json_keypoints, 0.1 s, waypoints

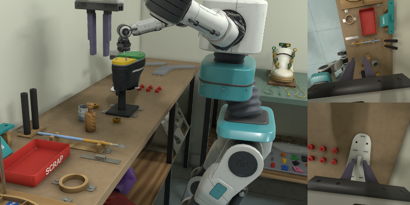R 558 -276 17, 0 0 -100, 100 1 0, 34. L 396 363 296, 0 0 -100, 100 0 0, 30. Base. Camera -19 1282 485, 24 -91 -32, -96 -27 4
{"right": {"points": [557.6, -275.6, 136.8, 531.0, -275.9, 16.8, 585.0, -275.4, 16.9]}, "left": {"points": [396.3, 363.1, 416.3, 421.2, 362.5, 296.3, 371.2, 362.8, 296.4]}, "base": [0.0, 0.0, 0.000]}

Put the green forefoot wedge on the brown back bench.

{"right": {"points": [557.9, -275.5, 161.5, 530.9, -275.7, 41.5, 584.9, -275.7, 41.5]}, "left": {"points": [395.6, 362.9, 416.8, 420.9, 362.2, 296.9, 371.0, 362.5, 296.7]}}
